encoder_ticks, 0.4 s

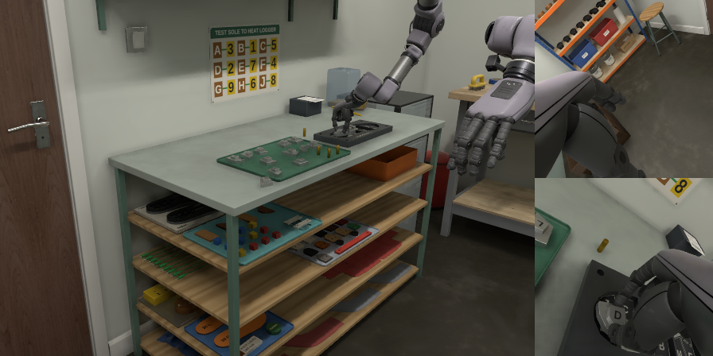R joints -47 20 90 -31 -56 125, 66 -509 905, 0 -6 -100, 0 -100 6, 11, tips 15 28 124, 22 64 125, 5 44 63, -12 42 56, -28 40 51. L joints 22 22 85 23 -70 -2, 593 425 1133, 0 0 -100, -100 0 0, 96, tips 15 12 123, 26 -105 124, 5 -106 125, -16 -106 122, -40 -102 103. Torso joints 727. Base. Camera 1327 884 1389, -52 -78 -35, -84 55 1
1516,2281,3067,1697,1412,3471,11,15,28,124,22,64,125,5,44,63,-12,42,56,-28,40,51,2298,2304,3012,2311,1251,2023,96,15,12,123,26,-105,124,5,-106,125,-16,-106,122,-40,-102,103,727,0,0,2048

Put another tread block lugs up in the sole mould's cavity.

1520,2279,3061,1703,1412,3462,0,16,35,122,21,56,123,5,45,63,-12,42,56,-27,40,51,2298,2304,3011,2311,1251,2023,96,15,12,123,26,-105,124,5,-106,125,-16,-106,122,-40,-102,103,727,0,0,2048
